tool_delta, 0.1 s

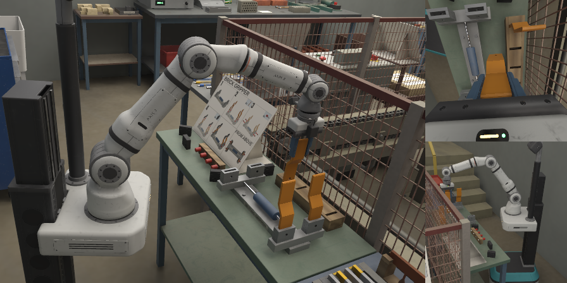R 338 607 1141, -1 100 3, 89 -1 45, 45. Base. Camera 1657, 4 46 89, 100 -9 0

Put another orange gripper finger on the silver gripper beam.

R544450488501501500490 B500500500
